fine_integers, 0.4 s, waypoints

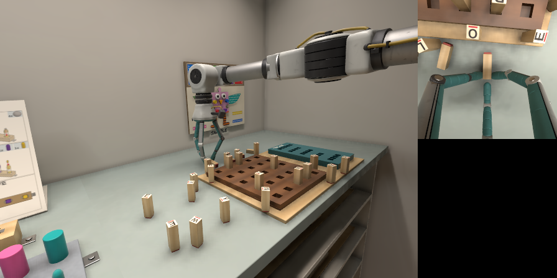R 764 -65 22, 0 0 -100, 35 94 0, 16, tips 0 -16 199, 12 8 199, -11 6 199. Base. Camera 183 303 258, 81 -53 -23, -56 -83 -5
76430,-6525,2209,5539,30911,48,1616,0,-1600,19942,1220,758,19935,-1139,645,19902,0,0,0

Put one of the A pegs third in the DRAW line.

75209,-5823,11345,4162,31126,78,1341,0,-1400,19942,1074,560,19870,-1166,694,19911,12,13,0
